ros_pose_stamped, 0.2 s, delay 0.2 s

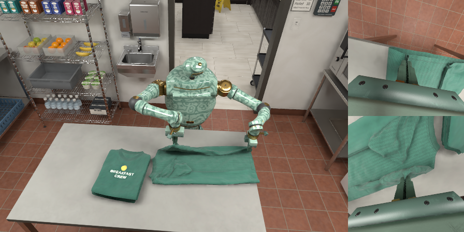R 534 -117 149, 0 1 -100, -12 -99 -1, 3. L 504 375 54, 0 0 -100, 100 -7 0, 2. Base. Camera 1586 -109 1297, -75 -1 -66, -1 100 0
right_pose: {position: {x: 0.5342, y: -0.1166, z: 0.1487}, orientation: {x: -0.998, y: 0.061, z: 0.000, w: 0.007}}
right_gripper: {position: 0.0030}
left_pose: {position: {x: 0.5040, y: 0.3751, z: 0.0536}, orientation: {x: -0.732, y: -0.681, z: 0.000, w: 0.003}}
left_gripper: {position: 0.0023}
base: {forward: 0.0000, left: 0.0000, turn_left: 0.000}

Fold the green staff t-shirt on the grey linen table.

right_pose: {position: {x: 0.5724, y: -0.1160, z: 0.1252}, orientation: {x: -1.000, y: -0.007, z: -0.002, w: 0.003}}
right_gripper: {position: 0.0001}
left_pose: {position: {x: 0.5118, y: 0.3728, z: 0.0488}, orientation: {x: -0.732, y: -0.681, z: 0.001, w: 0.003}}
left_gripper: {position: 0.0006}
